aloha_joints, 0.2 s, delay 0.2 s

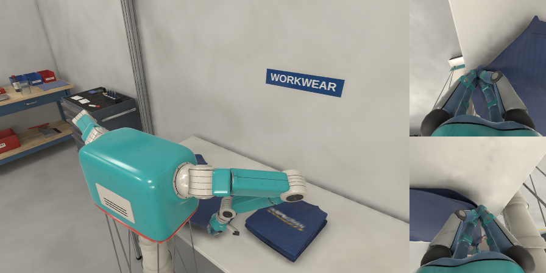R joints 62 64 -121 137 20 -36 -20, 190 -209 56, 1 39 -92, -70 66 27, 0, tips 0 -2 121, 8 0 128, 0 11 127, -6 0 127. L joints 50 84 -106 131 -138 49 107, 213 384 45, 1 1 -100, 87 50 1, 2, tips 0 8 124, 6 0 127, 0 -7 125, -9 0 124. Torso joints 558. Base. Camera -490 -671 1014, 71 51 -48, 56 -83 -4
[0.872, 1.463, -1.853, 2.291, -2.406, 0.849, 1.871, 0.01, 0.000, 0.008, 0.124, 0.006, 0.000, 0.127, 0.000, -0.007, 0.125, -0.009, 0.000, 0.124, 1.080, 1.111, -2.117, 2.386, 0.347, -0.632, -0.344, 0.00, 0.000, -0.002, 0.121, 0.008, 0.000, 0.128, 0.000, 0.011, 0.127, -0.006, 0.000, 0.127, 0.558, 0.000, 0.000, 0.000]

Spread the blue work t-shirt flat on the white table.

[0.927, 1.483, -1.839, 2.294, -2.315, 0.862, 1.815, 0.00, 0.000, -0.018, 0.105, -0.033, 0.000, 0.094, 0.000, 0.027, 0.095, 0.026, 0.000, 0.095, 1.232, 1.125, -2.167, 2.403, 0.454, -0.578, -0.353, 0.00, 0.000, 0.018, 0.106, -0.035, 0.000, 0.094, 0.000, -0.028, 0.093, 0.034, 0.000, 0.094, 0.559, 0.000, 0.000, 0.000]
